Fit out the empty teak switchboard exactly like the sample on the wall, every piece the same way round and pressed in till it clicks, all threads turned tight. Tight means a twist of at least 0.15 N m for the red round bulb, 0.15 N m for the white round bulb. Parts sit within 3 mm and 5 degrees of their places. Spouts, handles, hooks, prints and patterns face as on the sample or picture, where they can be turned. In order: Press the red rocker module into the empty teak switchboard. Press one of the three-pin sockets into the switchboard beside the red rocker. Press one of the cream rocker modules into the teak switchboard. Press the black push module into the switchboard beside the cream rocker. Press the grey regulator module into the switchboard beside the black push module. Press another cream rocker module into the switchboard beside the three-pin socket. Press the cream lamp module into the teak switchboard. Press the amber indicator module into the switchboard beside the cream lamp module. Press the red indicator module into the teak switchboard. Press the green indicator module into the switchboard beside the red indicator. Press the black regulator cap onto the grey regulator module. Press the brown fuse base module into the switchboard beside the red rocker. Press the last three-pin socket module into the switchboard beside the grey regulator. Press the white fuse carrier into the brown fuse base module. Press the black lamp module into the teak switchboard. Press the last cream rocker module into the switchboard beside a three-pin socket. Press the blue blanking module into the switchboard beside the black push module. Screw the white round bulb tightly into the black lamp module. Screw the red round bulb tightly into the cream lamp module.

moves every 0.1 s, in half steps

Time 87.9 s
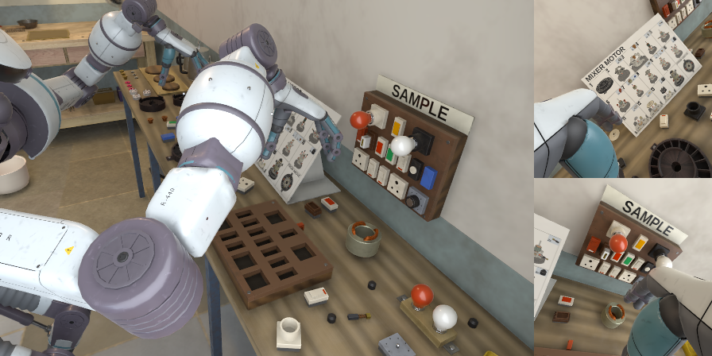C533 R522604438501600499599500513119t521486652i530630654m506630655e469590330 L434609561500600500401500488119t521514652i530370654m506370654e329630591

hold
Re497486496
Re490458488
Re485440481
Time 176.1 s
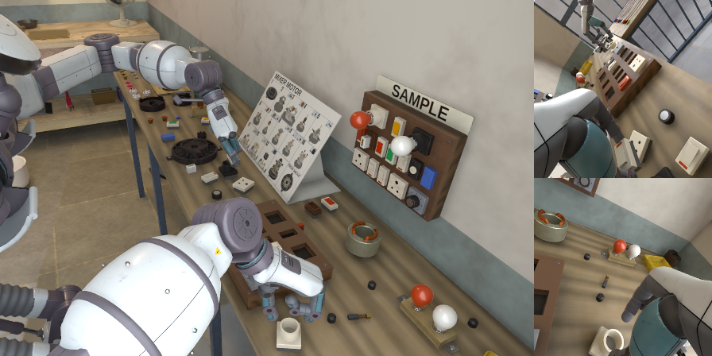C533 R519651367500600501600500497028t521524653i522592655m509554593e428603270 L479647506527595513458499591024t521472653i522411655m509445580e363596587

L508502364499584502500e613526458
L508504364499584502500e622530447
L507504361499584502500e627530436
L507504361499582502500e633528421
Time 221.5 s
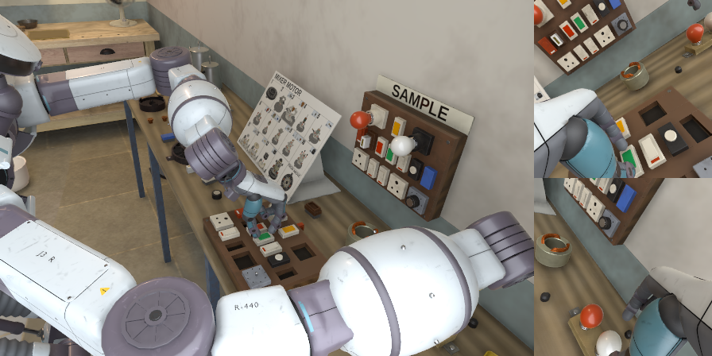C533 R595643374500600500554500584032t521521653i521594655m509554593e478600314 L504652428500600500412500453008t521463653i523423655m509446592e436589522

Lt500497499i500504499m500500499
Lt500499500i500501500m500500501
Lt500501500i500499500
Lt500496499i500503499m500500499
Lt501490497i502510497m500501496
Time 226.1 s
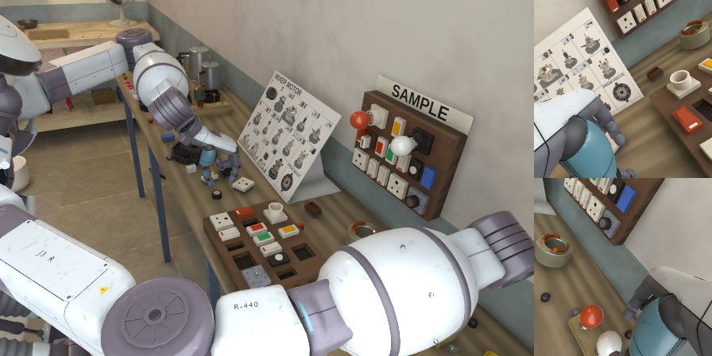C533 R594643374500600500554500584032t521521653i521594655m509554593e478600314 L472651480500600500411500454023t521472653i522412655m508446593e395588570

L475534541
L488528521
L495516506
hold
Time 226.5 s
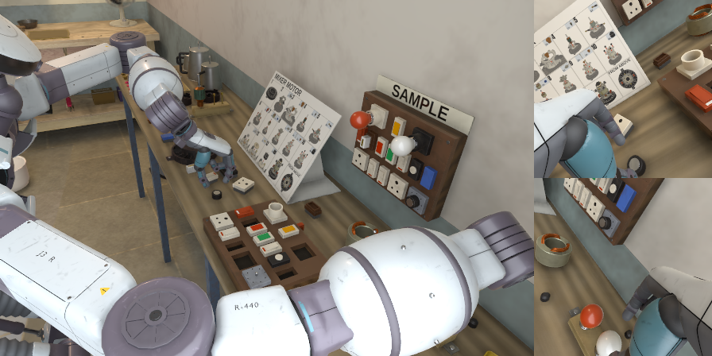C533 R595643374500600500554500584032t521521653i521594655m509554593e478600314 L468656486500600500411500454023t521472653i522412655m508446593e389592575

hold
hold
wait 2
L503500499
hold
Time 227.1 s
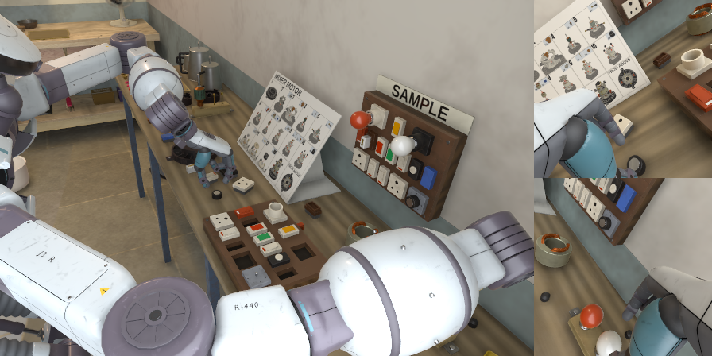C533 R595643374500600500554500584032t521521653i521594655m509554593e478600314 L469656486500600500411500454023t521472653i522412655m508446593e389592575

hold
hold
L499506502
L497512501
L497522501
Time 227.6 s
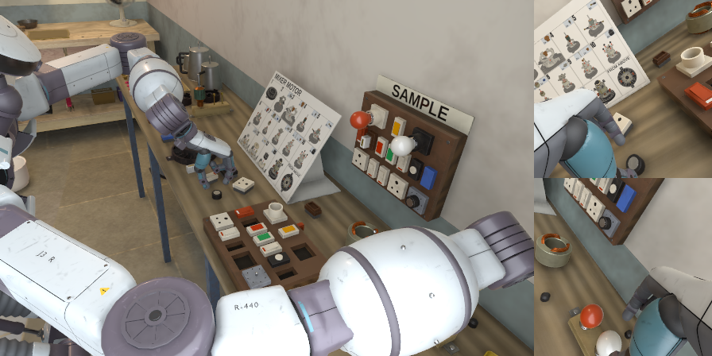C533 R595643374500600500554500584032t521521653i521594655m509554593e478600314 L468658486500600500411500454023t521472653i522412655m508446593e389592575

L500530500
L500534500
L500532500t500499500i500502500e502514501
L500526500t500495500i500505500e503510499
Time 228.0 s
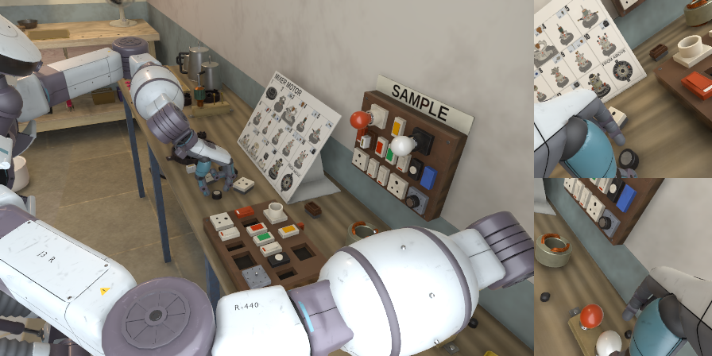C533 R595643374500600500554500584032t521521653i521594655m509554593e478600314 L468664486500600500411500454022t521472653i522413655m508446593e390596575

L500518500e498508504
L500510500i500505500e499504502
Lt500497500i501505500
L500500500500502500500t500497500i501505500
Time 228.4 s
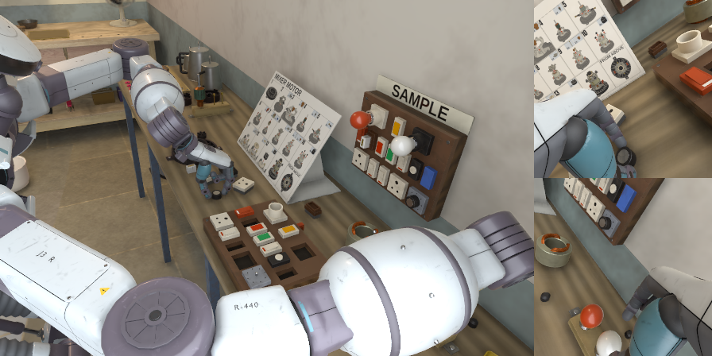C533 R594643374500600500554500584032t521521653i521594655m509554593e478600314 L468666486500600500411500454014t521467653i523418655m508446593e390597575

Li501505500
Lt500498500i500503499
L500498500t501493499i501508498m500500497
L501490498t501488497i501512496m500501496
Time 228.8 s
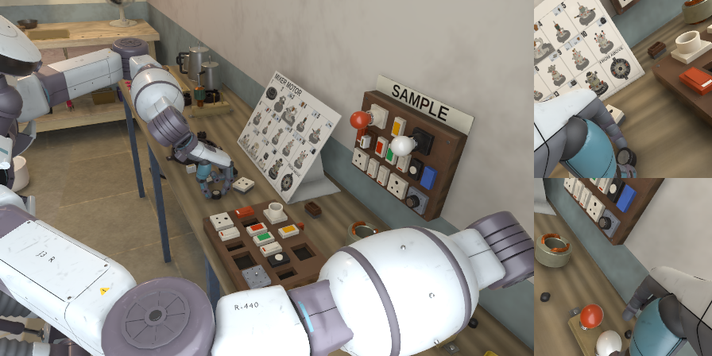C533 R595643374500600500554500584032t521521653i521594655m509554593e478600314 L468666486500600500411500455013t521467653i523421655m508446591e390597575

L502478495t502486496i502512496
L506450481t501485496i502513496m500500496
L513426460i502513497m500500496e533454475
L525422428m500500496e567450449
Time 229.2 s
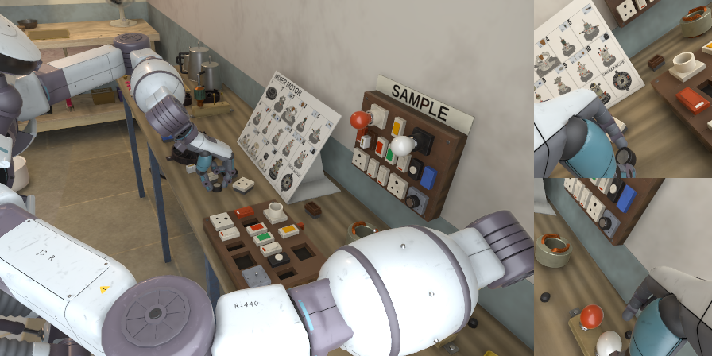C533 R594643374500600500554500584032t521521653i521594655m509554593e478599314 L470655481500600500411500455011t521465653i524421655m509446586e393592572

L538434401500498500500m500500496e592454427
L544464382e605472411
L550478373t503486497m500500496e606480398
L545498369e603494391
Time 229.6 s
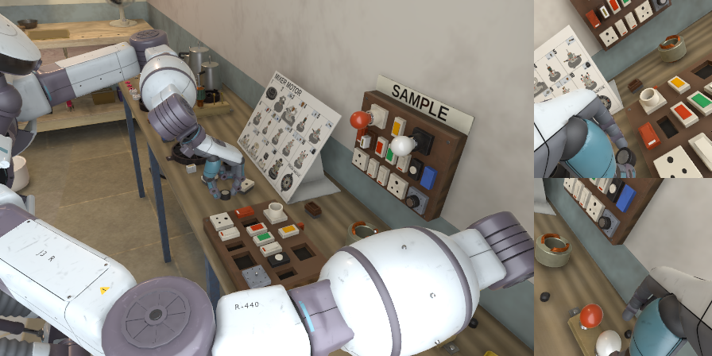C533 R595643374500600500554500584032t521521653i521594655m509554593e478599314 L479647457499600500411499454011t521465653i523421655m509446582e413585555

Re502504501 L545500369m500500497e596500387
L547502370e586502385
L547502370m500499498e578502379
L549496371e567496379
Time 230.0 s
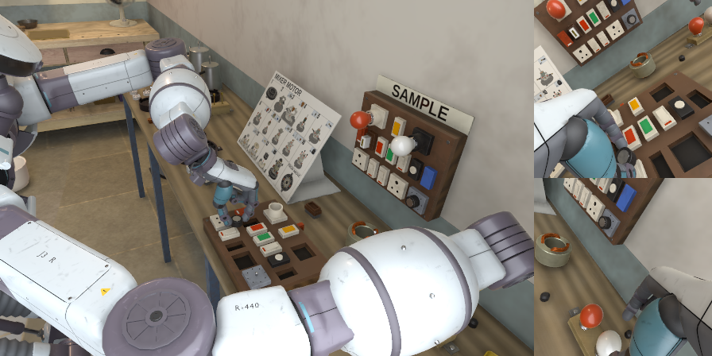C533 R595643374500600500554500584032t521521653i521594655m509554593e478600314 L489648430499600500411499454011t522465653i523421655m509446579e431585531

L546500372e559500377
L545502373e551508380
L543502379e542506381
L538500401e529506406
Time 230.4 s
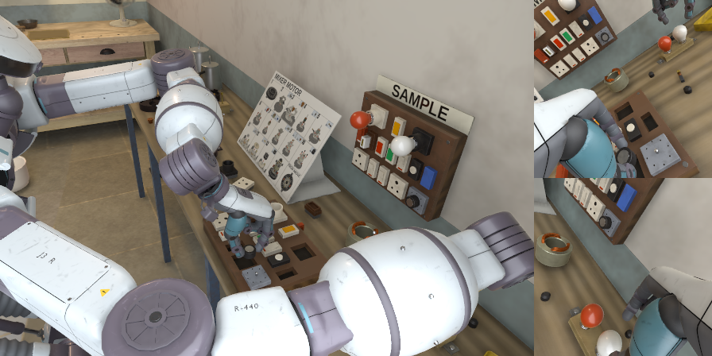C533 R595643374500600500554500584032t521521653i521594655m509554593e478600314 L498648405499600501411499454012t522465653i523421655m509445579e442586506

L528498427e517502431
L515506461e510504458
L507506484e504502482
L503506497
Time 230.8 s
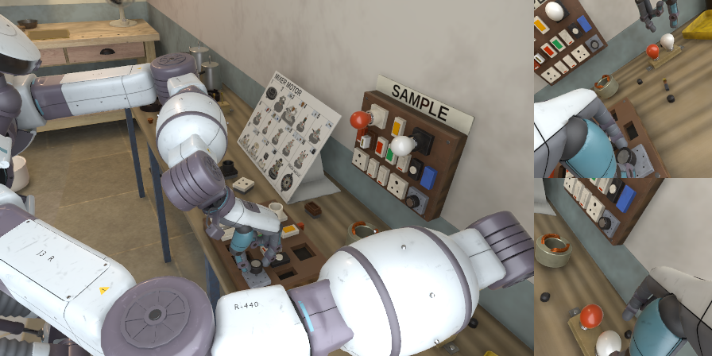C533 R594643374500600500554500584032t521521653i521594655m509554593e477599314 L501648397499600500411500454012t522465653i523421655m509445579e445586495

hold
hold
hold
L500502500
L502506501
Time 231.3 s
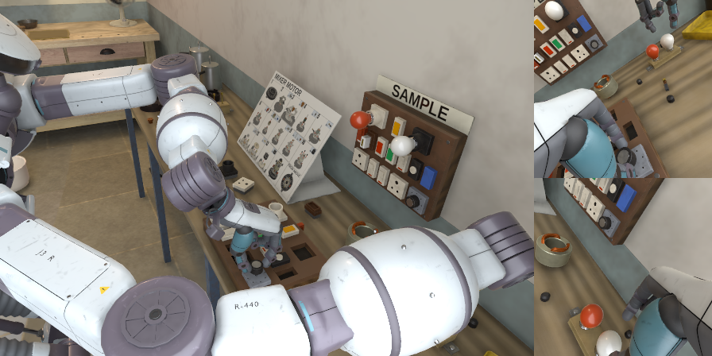C533 R595643374500600500554500584032t521521653i521594655m509554593e477599314 L501649397500600500411500454012t522465653i523421655m509445579e445586495

L502510501
L502510501
L500512500
L500514500
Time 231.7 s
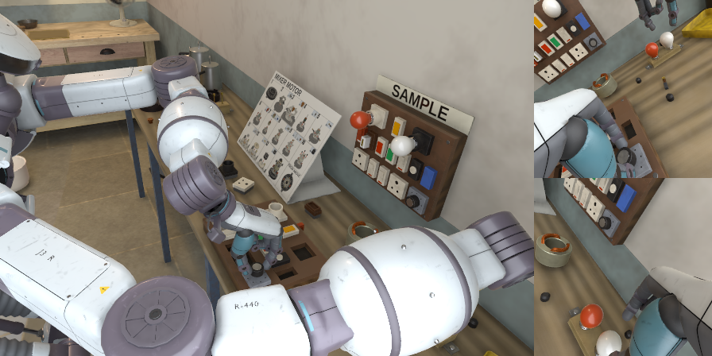C533 R595643374500600500554500584032t521521653i521594655m509554593e477599314 L501651397500600500411500454012t522465653i523421655m509445579e445588495

L500514500
L500512500t501490498i501510497m500499500
Lt500497499i500504499
Lt500501500i500499500m500501500
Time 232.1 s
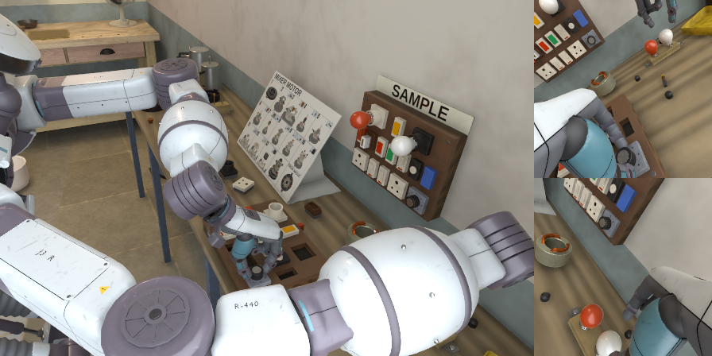C533 R595643374500600500554500584032t521521653i521594655m509554593e477599314 L501653397500600500411500454013t521466653i523421655m509444579e445589495

Lm500501500
Li500499500
Lt500501500i500499500
Lt501503500i500497500
Lt501505500i500496500
Lt500504500m500500501
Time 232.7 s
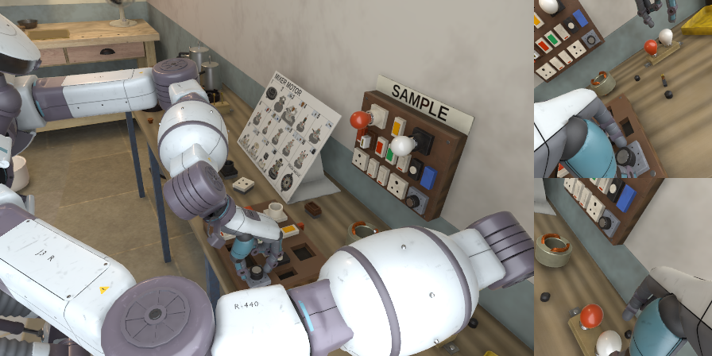C533 R595643374500600500554500584032t521521653i521594655m509554593e477599314 L501653397500600500411500454017t522469653i523417655m509445579e445589495

Lt500501500i500497500m500501507
Li499499500m500501509
Lm500501509
L500496500m500499507
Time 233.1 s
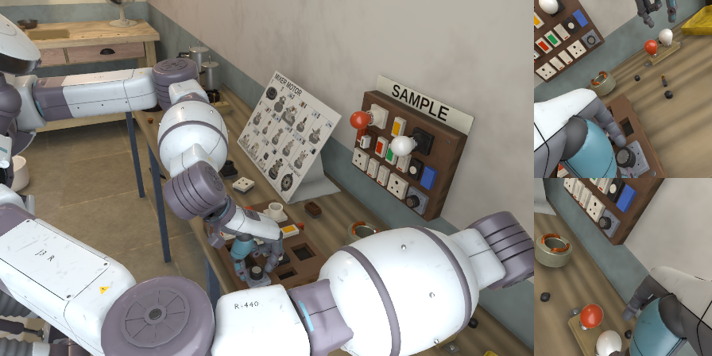C533 R595643374500600500554500584032t521521653i521594655m509554593e477599314 L501653397500600500411500454020t522471653i522414655m509447587e445589495

L500484500m500500503
L499472502m500500503
L499472502m500499502
L500480500t499499500i500503500
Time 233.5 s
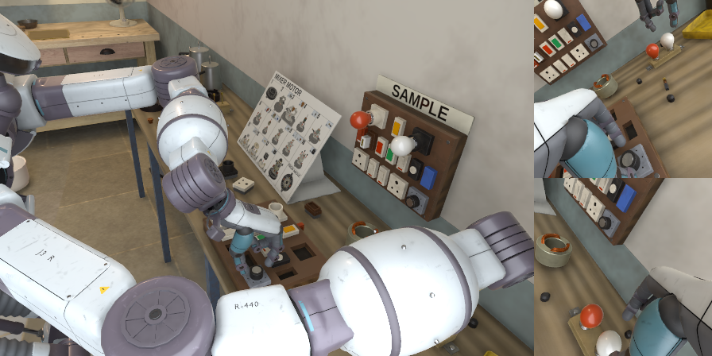C533 R595643374500600500554500584032t521521653i521594655m509554593e477599314 L501649397500600500411500454020t522471653i522414655m509447592e445587495

Lt500495500i501506500
L500498500i501506500
Lt500496500i501506500
Lt500496500i501506500
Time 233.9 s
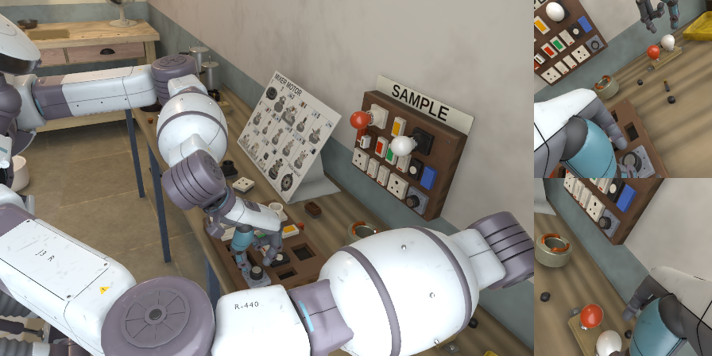C533 R595643374500600500554500584032t521521653i521594655m509554593e477599314 L501648397500600500411500454014t522466653i523420655m509445593e445587495

Li500506500
Lt500496500i501506500
Lt500496500i501506500
Lt500496500i501506500
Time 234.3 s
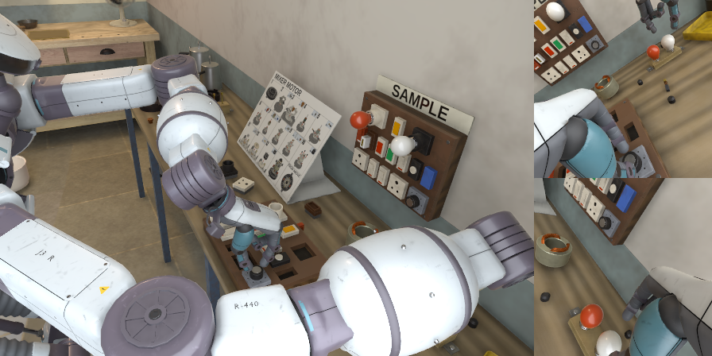C533 R595643374500600500554500584032t521521653i521594655m509554593e477599314 L501648397500600500411500454006t522463653i524426655m509445593e445587495

Lt499496500i500506500
Lt499496500i500506500
Lt499496500
Lt500495500
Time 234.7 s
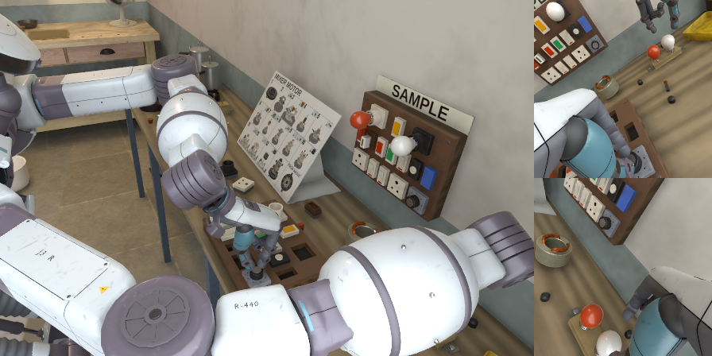C533 R595643374500600500554500584032t521521653i521594655m509554593e477599314 L501648397500600500411500454000t521457653i525434655m509445593e445587495

Lt500495500
Lt500495500
Lt500495500
L499500502t500495500
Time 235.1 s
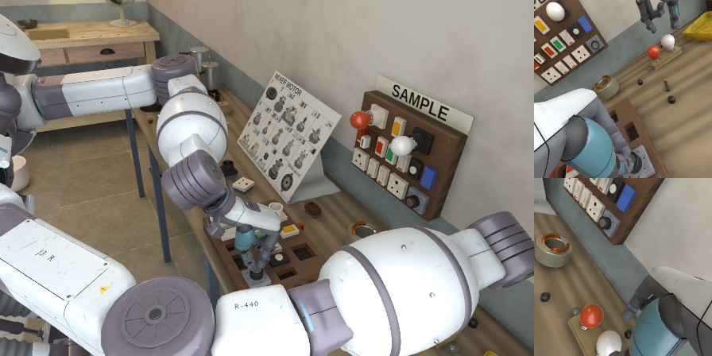C533 R595643374500600500554500584032t521521653i521594655m509554593e477599314 L501648397500600500411500454000t521452653i525434655m509445593e445587495

Lt501497499i501505499
Lt501497499m500500497
L500502500i501504499m500500496
L500504500t500497499
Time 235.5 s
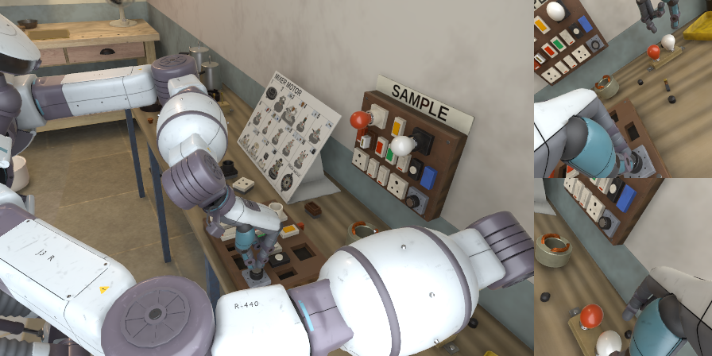C533 R595643374500600500554500584032t521521653i521594655m509554593e477599314 L501648397500600500411500454000t522453654i525436655m509445590e444587495

L500512500t500496499i500501500m500500499e500498500
L500520500t500495499i500503499
L500524500i500503499
L500526500
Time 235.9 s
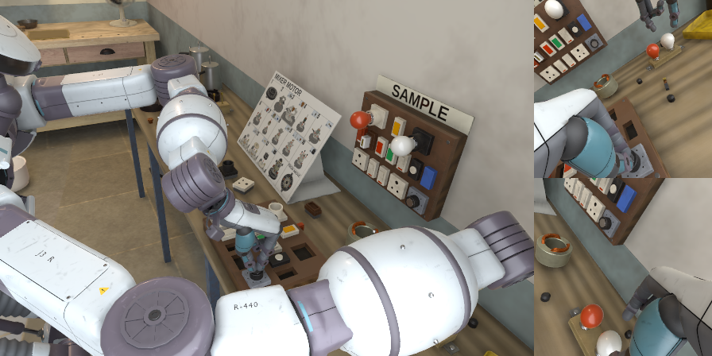C533 R594643374500600500554500584032t521521653i521594655m509554593e478599314 L501650397500600500411500454000t521452654i525436655m509445589e445587495

L500532500
L502538501t501495499
L502540501m500500501
Lt501496499
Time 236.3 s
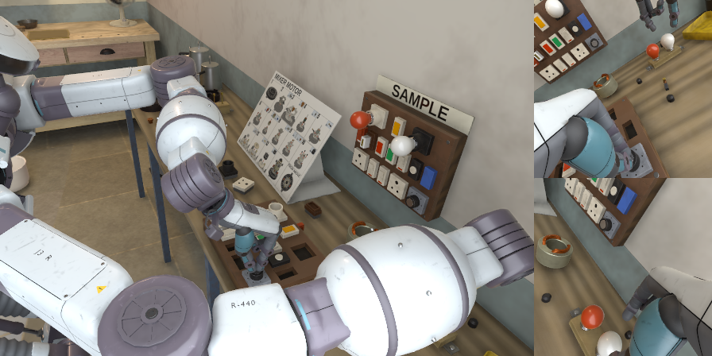C533 R594642374501600500554500584032t521521653i521594655m509554593e478599314 L501650397500600499411500454000t521451653i525435655m509445590e445588496

L502532501t501500499i500499500m500500501
L502522501t501498500i500501500m500500502
L502508501t500502500i499496500m500500503
L500496500t500505500i498489501
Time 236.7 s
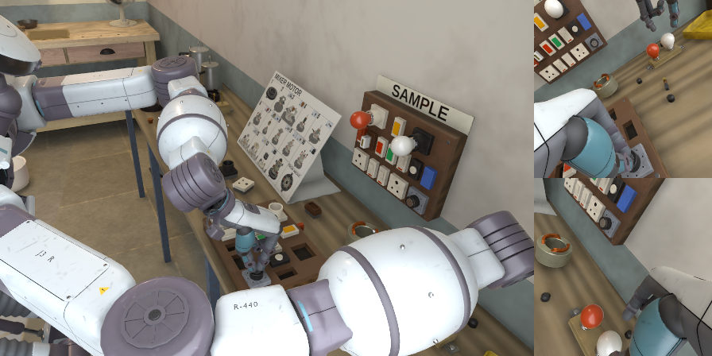C533 R594643374500600500554500584032t521521653i521594655m509554593e478600314 L501650397500600499411499454000t521452654i525434655m509445592e445588496

L500496500t500509499i498485499
Lt500511500i498482498
Lt501511500i499489499
Lt501510500i499492500
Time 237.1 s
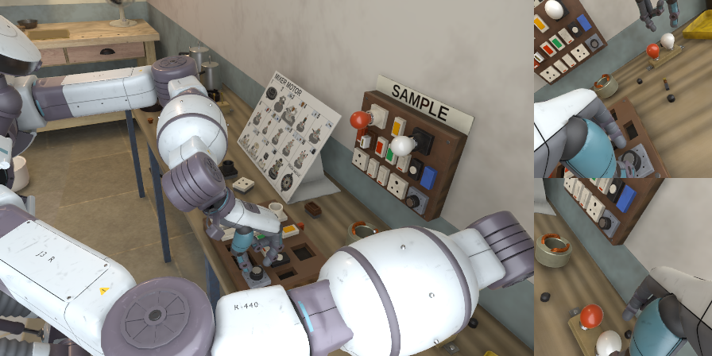C533 R594643374500600500554500584032t521521653i521594655m509554593e478599314 L501649397500600500411500454011t521463653i523418654m509445593e445588495

hold
L502498501500502500500t500503500i500499501
L504488506500504500500t500504500i500497500e496484509
L508478517502510501500t500507500i499494500
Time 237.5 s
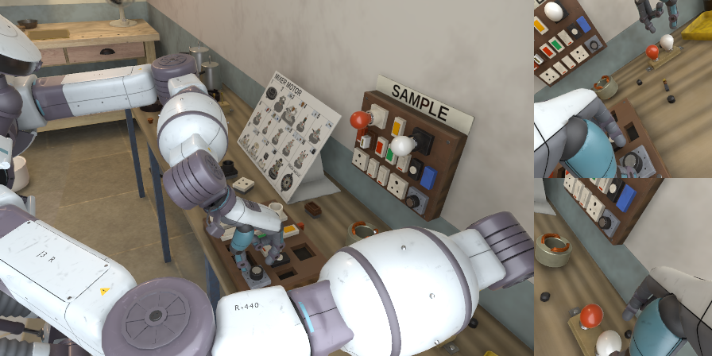C533 R595643374500600500554500584032t521521653i521594655m509554593e478599314 L502648398500600500410500456020t522470653i523414655m509445593e444587496

L521478542506524501500t500510500i499491500
L537488569508542501500t500509500i499491500
L554496601512558503500e466498612
L564500618512568503500e457500621
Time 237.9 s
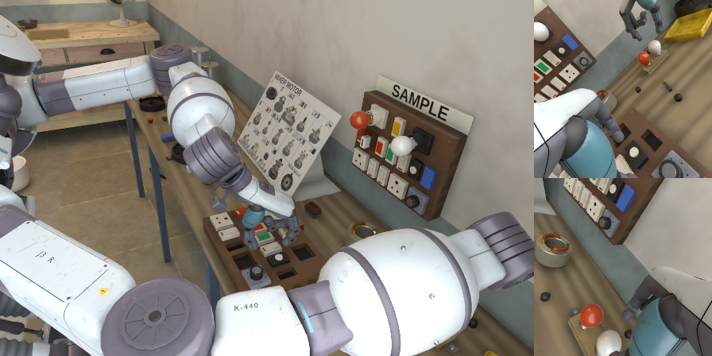C533 R594643374500600500554500584032t521521653i521594655m509554593e477599314 L508645410499600506402500480033t521479653i522404654m509445593e440584510

L566500628514574502500e449504624
L566500628513574499500e445512618
L565500625512574497500
L563500624513572495500e450512587
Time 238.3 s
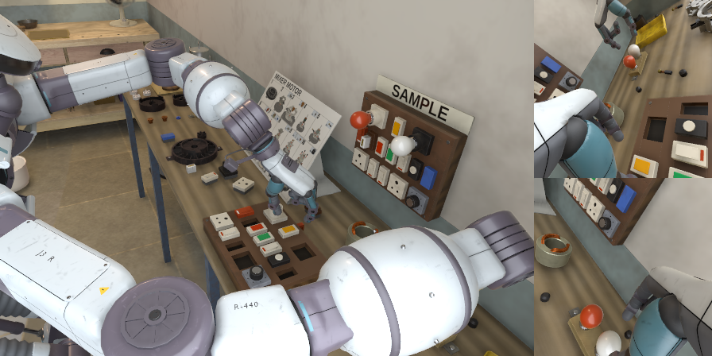C533 R594643374500600500554500584032t521521653i521594655m509554593e477599314 L523645439506598517407500537035t521480653i522404654m509445593e430585532

L558504616511568494500e454514574
L553502607508562492500e463518558
L548514598508556492500
L544534592508552492500
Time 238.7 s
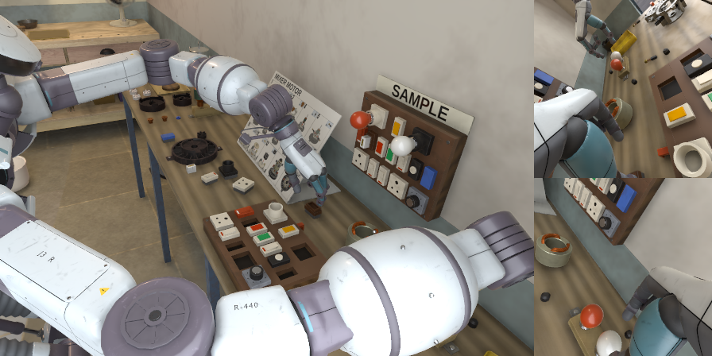C533 R594643374500600500554500584032t521521653i521594655m509554593e478600314 L534647460519597518431500572035t521480653i522404654m509445593e423589544

L538550576505544494500
L526548551502530495500
L513532525502516496500
L504514506
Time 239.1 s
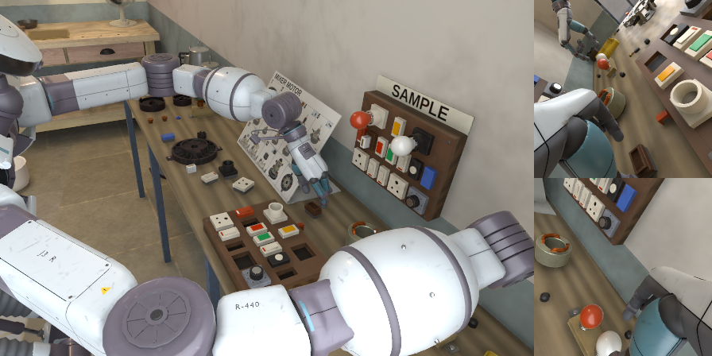C533 R595643374500600500554500584032t521521653i521594655m509554593e478600314 L539655469525596515446501584035t521480653i522404654m509445593e421601548

hold
hold
hold
L499506502500498500500
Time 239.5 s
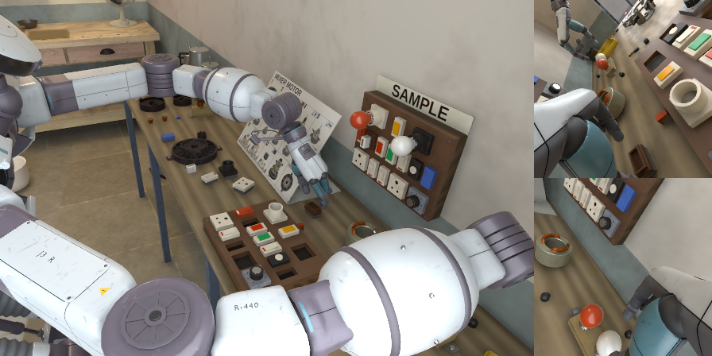C533 R595643374500600500554500584032t521521653i521594655m509554593e478600314 L539655469525596516446500584035t521480653i522404654m509445593e421601548

L497514501
L498522499502498501500
L498528499e501504498
L500532500500498500500e500506500
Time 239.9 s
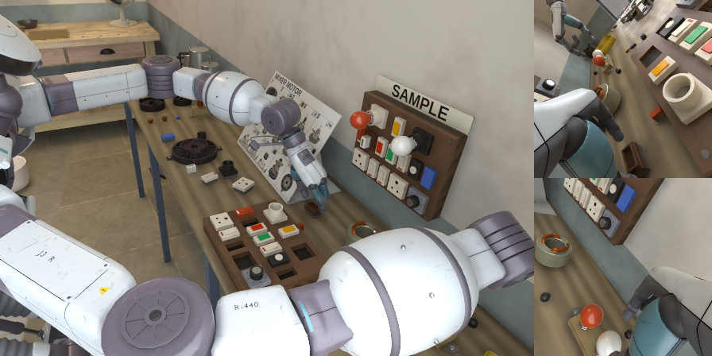C533 R594643374500600500554500584032t521521653i521594655m509554593e478599314 L538659469524596517445499583035t521480653i522404654m509445593e421602548

L500532500t500498500i500501500
L500528500t500495500i500504500
L500516500
L500508500t500496500i500504500
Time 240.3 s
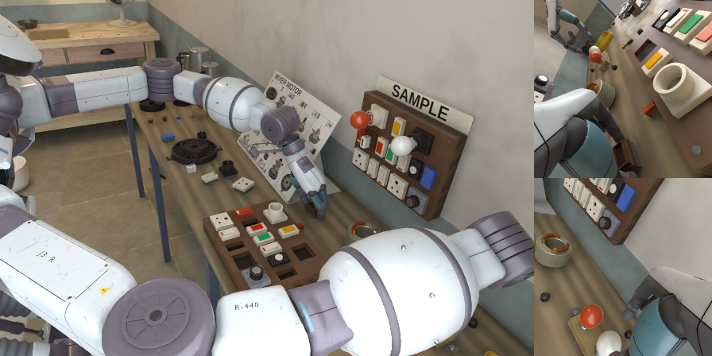C533 R595643374500600500554500584032t521521653i521594655m509554593e478600314 L538665469524596517444500583029t522475653i522407654m509445593e421604548

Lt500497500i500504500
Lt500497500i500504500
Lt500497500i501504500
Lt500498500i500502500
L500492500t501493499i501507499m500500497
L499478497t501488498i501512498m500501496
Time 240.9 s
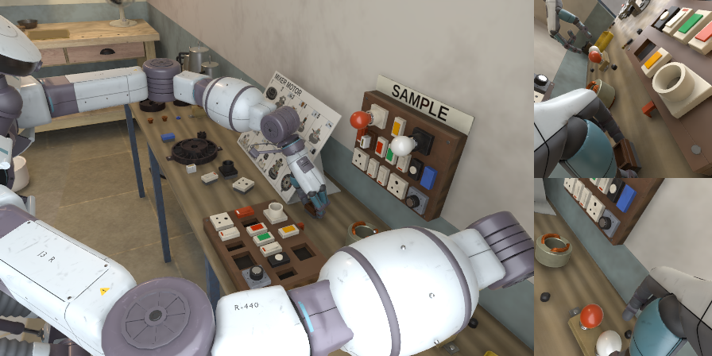C533 R595643374500600500554500584032t521521653i521594655m509554593e478600314 L538664469524596516444500583026t522474653i522410655m509445592e421604548

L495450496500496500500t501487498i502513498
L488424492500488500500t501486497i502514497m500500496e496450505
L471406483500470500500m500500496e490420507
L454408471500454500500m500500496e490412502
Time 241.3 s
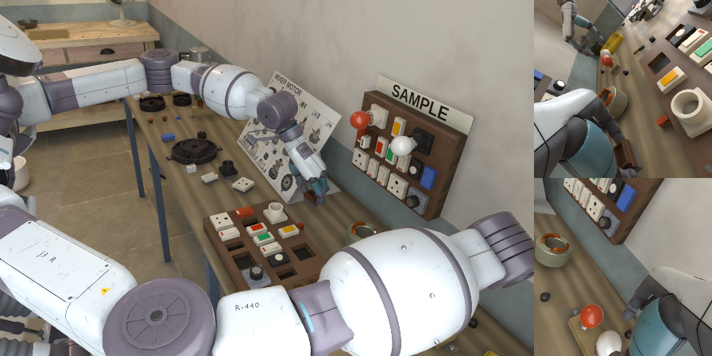C533 R595643374500600500554500584032t521521653i521594655m509554593e478600314 L536651468523596519437500577024t522473653i522411654m509446587e420595549

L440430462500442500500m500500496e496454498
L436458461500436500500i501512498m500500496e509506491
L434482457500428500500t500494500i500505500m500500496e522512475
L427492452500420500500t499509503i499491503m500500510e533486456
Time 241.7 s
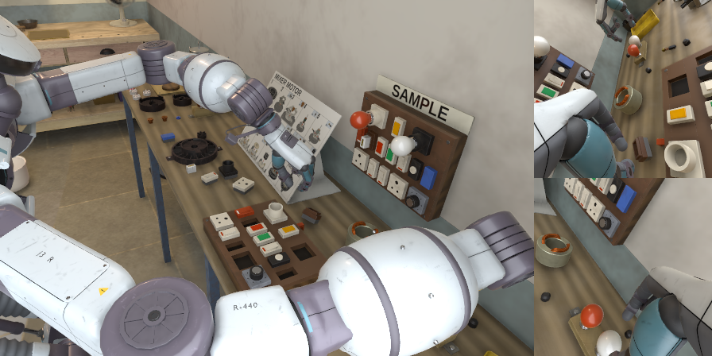C533 R594643374500600500554500584032t521521653i521594655m509554593e477600314 L524641461515596525413500549004t523460650i524424652m509446583e421591547

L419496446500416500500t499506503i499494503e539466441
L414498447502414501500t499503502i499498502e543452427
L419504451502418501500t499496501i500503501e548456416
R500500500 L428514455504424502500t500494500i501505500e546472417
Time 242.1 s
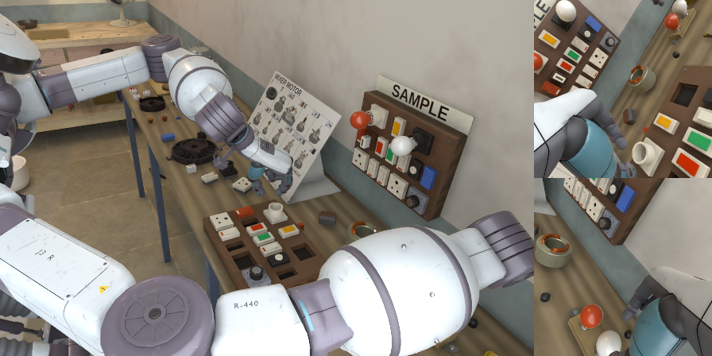C533 R594643374500600500554499584032t521521653i521594655m509554593e478599314 L505640450497596528401501486010t522463653i523421655m509446593e428583535

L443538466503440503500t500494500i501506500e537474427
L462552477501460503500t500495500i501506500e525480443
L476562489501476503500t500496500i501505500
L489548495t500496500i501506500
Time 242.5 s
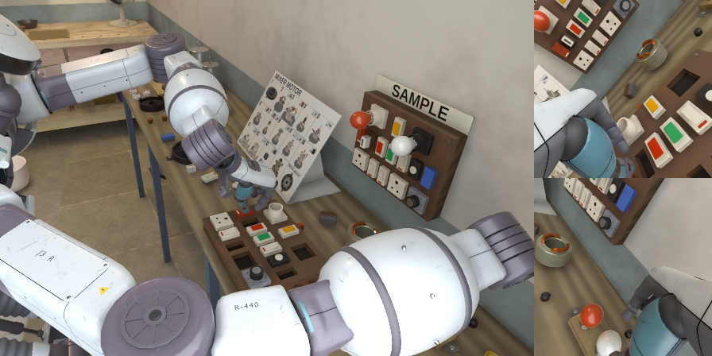C533 R594643374500600500554500584032t521521653i521594655m509554593e477599314 L496649445488596526411501455000t522457653i524427655m509446593e434581524

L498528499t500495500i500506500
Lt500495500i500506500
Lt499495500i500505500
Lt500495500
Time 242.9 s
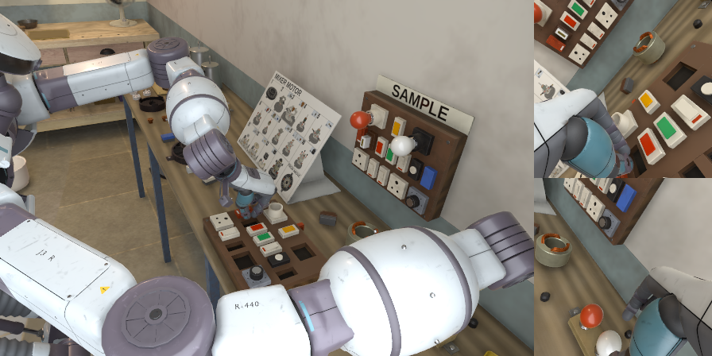C533 R595643374500600500554500584032t521521653i521594655m509554593e477599314 L496653445487596526411500454000t522452653i525433656m509446593e435583523

Lt500495498i501507498m500500499
L500494500t500494498m500500496
L502484501t500497499i500502500m500500497
L512466503498504499500t500499500i499497501
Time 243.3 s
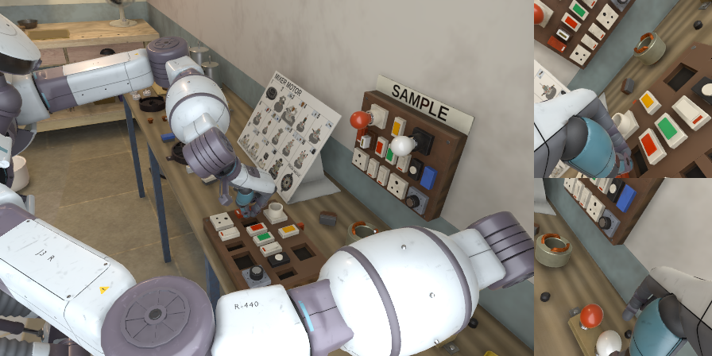C533 R595643374500600500554500584032t521521653i521594655m509554593e477599314 L496651445487596526411500454000t521452654i525436655m509446590e434583523

L526448510496510498500t500511501i498485502m500500501e488472517
L553448519490520498500t500525500i497474500m500500503e479478532
L581466529483532495500t500528500i497471499e473504551
L607486541476542494500e469528565
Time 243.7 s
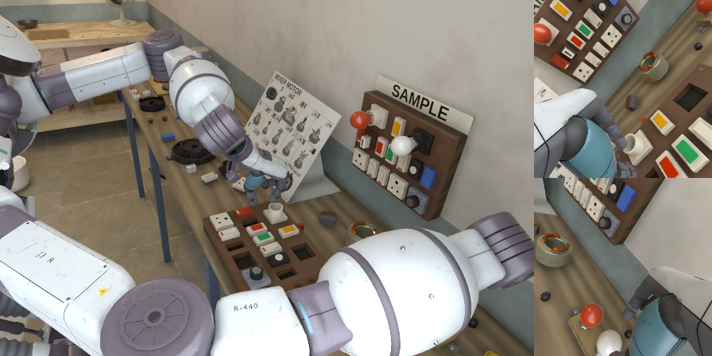C533 R594643373500600500554500584032t521521653i521594655m509554593e477600314 L506642448492597522406500467021t521471654i522413656m509446592e431579529

L623498548475548493500t500510499e472550562
L631508550474550495500e476562553
L632520548471550496500e486570536
L620542545473546497500
